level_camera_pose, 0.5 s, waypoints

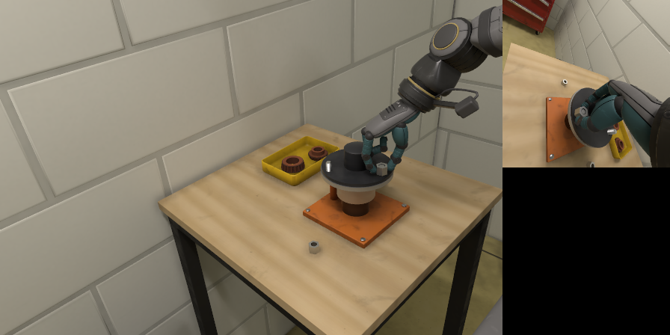R 180 377 590, 1 100 -1, -100 1 5, 8, tips 10 26 104, 14 55 105, 5 38 53. Base. Camera 504, -6 51 86, 99 12 0
R545594397501600499400501505008t500500500i500500500m500500500 B500500500

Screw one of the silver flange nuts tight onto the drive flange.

R544594398501600500463500407011t500497500i500502500m500499504
